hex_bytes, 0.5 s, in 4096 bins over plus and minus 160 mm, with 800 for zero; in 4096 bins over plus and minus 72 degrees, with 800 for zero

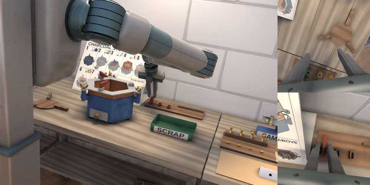R 130 530 1404, 15 91 38, 94 -2 -35, 21. L -438 402 1362, 0 100 0, 14 0 -99, 82. Base. Camera 589, 4 35 94, 99 -11 0

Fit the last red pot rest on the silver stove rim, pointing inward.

7E080684A800800800D5E8008008008008008005CE800800800
